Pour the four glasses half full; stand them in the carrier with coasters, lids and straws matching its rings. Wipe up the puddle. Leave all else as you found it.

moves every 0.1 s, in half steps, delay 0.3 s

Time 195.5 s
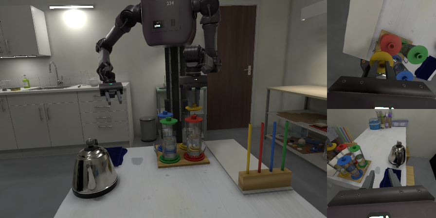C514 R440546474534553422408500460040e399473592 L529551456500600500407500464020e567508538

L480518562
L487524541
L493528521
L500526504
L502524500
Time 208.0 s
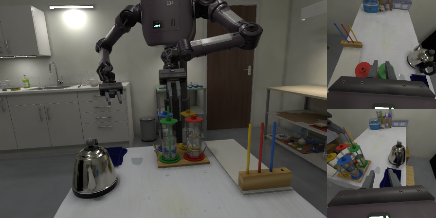C514 R440546475534553422408500460040e399473592 L511536438505571430400500493021e594479477

L587500450500510500500e559420510
L587506450500508500500
L587510450500508500500
L587514452500508500500
L587518452500508500500
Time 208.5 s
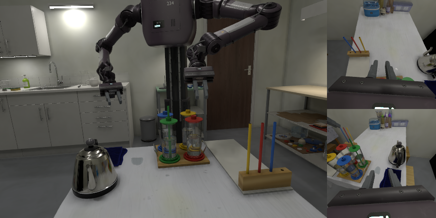C514 R440546474534553422408500460040e399473592 L534536422499571429400500502021e613459479

L585520450500510500500
L583522450500510500500
L579524450500508500500
L573528449500508502500e500496498
L553532450e489506485
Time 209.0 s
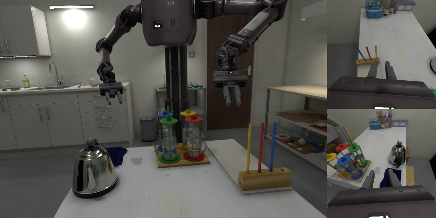C514 R440546474534553422408500460040e399473592 L558541408493571430401500511021e623450487

L525536456498502500500
L504530470
L499514486
L498502500500500500500
hold
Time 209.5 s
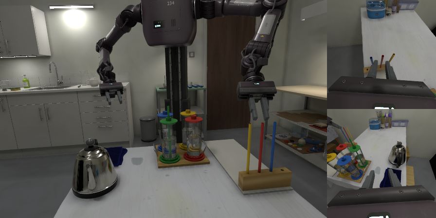C514 R441546474534553422408500460040e399473592 L572550394489571430401500516021e622450486

hold
L500498502
hold
hold
hold
